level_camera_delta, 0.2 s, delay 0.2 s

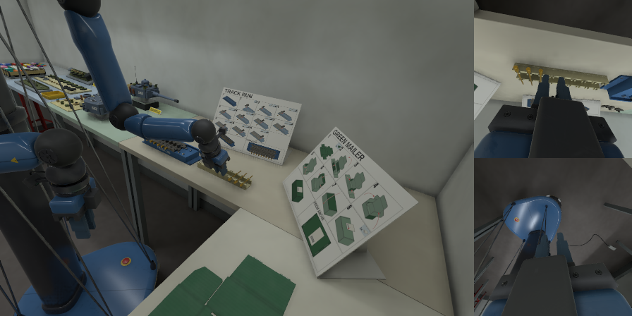R -326 459 403, 0 100 0, 10 0 -100, 18. L -16 481 748, 27 87 41, -81 -2 58, 18. Base. Camera 547, 5 49 87, 100 -9 0

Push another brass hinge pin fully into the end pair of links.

R500500500 L527512491503497495500 B500500500
